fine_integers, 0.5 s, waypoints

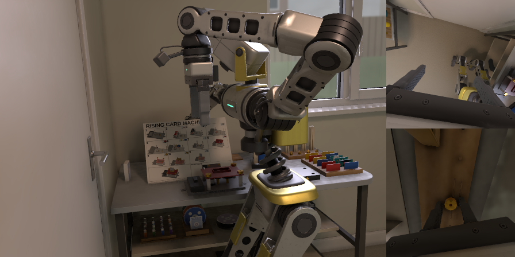R 142 -729 785, 0 0 -100, 30 -95 0, 37. L 269 301 1179, 0 0 -100, 0 -100 0, 110. Base. Camera 394 1032 1293, -14 -97 -19, -99 16 -6
14184,-72874,78463,-31037,-4845,48,3744,26880,30146,117893,-31412,3,-6,11000,0,0,0

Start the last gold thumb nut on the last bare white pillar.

14184,-72874,80063,-31046,-4807,57,44,26805,30163,117911,-31411,3,-4,11000,-50,0,-1
